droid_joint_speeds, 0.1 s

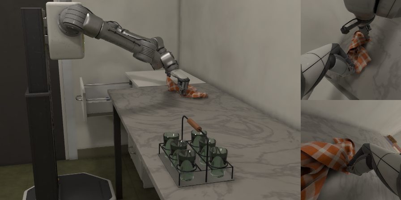R joints 67 3 -82 55 39 -93 126, 714 24 822, 0 -1 -100, 57 -82 1, 0, tips 17 42 135, 21 57 136, 7 48 69, -11 45 61. L joints 56 59 -69 97 73 -39 5, 698 243 896, 0 -1 -100, -70 72 -1, 0, tips 17 -41 135, 22 -54 136, 7 -48 68, -11 -46 60. Torso joints 775. Base. Camera 22 -1833 1319, 24 93 -26, 97 -25 0

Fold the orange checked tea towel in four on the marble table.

[-0.03, 0.59, 0.12, 1.01, -0.11, -0.18, -0.24, 1.00, 0.000, 0.000, 0.000, 0.000, 0.000, 0.000, 0.000, 0.000, 0.000, 0.000, 0.000, 0.000, 0.01, 0.14, 0.04, 0.41, -0.30, -0.18, 0.47, 1.00, 0.000, 0.000, 0.000, 0.000, 0.000, 0.000, 0.000, 0.000, 0.000, 0.000, 0.000, 0.000, 0.000, 0.000, 0.000, 0.00]
